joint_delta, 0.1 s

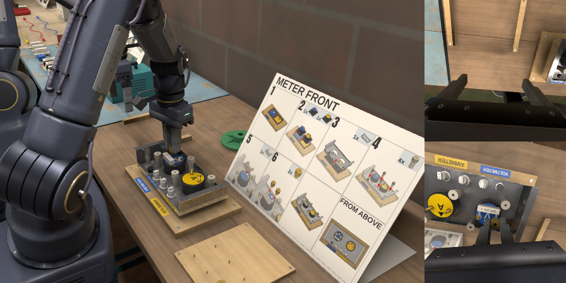R joints -40 43 -5 103 -17 47 -147, 387 25 91, 0 0 -100, -27 96 0, 17. L joints -16 6 -14 124 -24 53 17, 335 238 151, 1 0 -100, 1 -100 0, 110. Torso joints 472. Base. Camera 15 -777 595, 45 74 -49, 85 -52 0

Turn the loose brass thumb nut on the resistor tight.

R443507422501571487725483 L501501500501500498500500 B500500500
